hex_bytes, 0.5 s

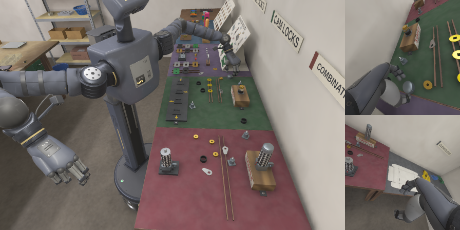R -294 480 314, 0 100 0, 86 0 -52, 48, tips 15 15 124, 24 79 126, 6 79 125, -10 40 66, -21 39 59. L 361 715 1223, 0 100 0, -53 0 85, 45, tips 15 -17 125, 24 -77 125, 6 -77 125, -10 -41 66, -21 -39 60. Camera 753, -3 66 75, 100 5 0

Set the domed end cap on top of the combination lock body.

8008008008008008007E280080080080080080080080080080080080080080080080B7FE8D5800800800868800800800800800800800800800800800800800800800
